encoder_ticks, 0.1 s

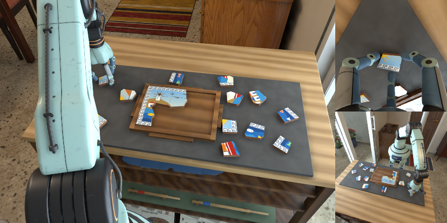R joints -26 49 76 -4 48 99, 527 273 32, 0 0 -100, 35 -94 0, 59, tips 0 -37 147, 32 19 146, -32 19 147. Torso joints 280. Base. Camera -158 -209 718, 63 22 -75, 28 -96 -5
1748,2605,2911,1998,2597,3171,59,0,-37,147,32,19,146,-32,19,147,280,0,0,2048

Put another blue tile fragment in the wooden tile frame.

1748,2605,2912,1998,2596,3170,57,0,-35,147,31,18,147,-30,17,147,280,0,0,2048
